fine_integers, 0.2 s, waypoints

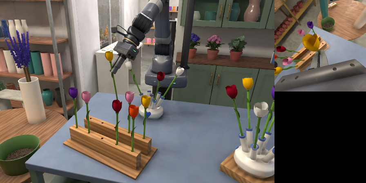R 650 -161 273, 43 -44 -79, -72 -70 0, 6. Base. Camera 1380 83 516, -90 -18 -41, -20 98 2
65018,-16083,27271,25352,-10668,8680,600,0,0,0

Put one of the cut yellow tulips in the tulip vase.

62083,-11384,27491,26484,-10407,7125,760,-17,9,-4
